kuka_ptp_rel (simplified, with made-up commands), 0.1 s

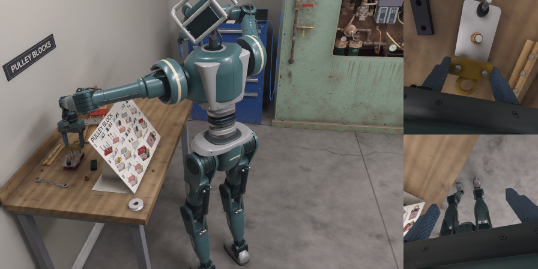R joints 114 38 -91 108 -68 97 -108, 396 -128 350, 0 0 -100, 0 -100 0, 110. L joints 83 77 -107 80 -95 76 -36, 378 563 72, -16 13 -98, 65 76 0, 64. Torso joints 496. Base. Camera -1119 850 1042, 69 -46 -56, -58 -81 -4

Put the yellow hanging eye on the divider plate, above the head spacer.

L: PTP_REL {A1 -0.79, A2 -0.46, A3 -0.17, A4 -0.61, A5 0.15, A6 -0.94, A7 -0.04}
L: GRIP(54.7)
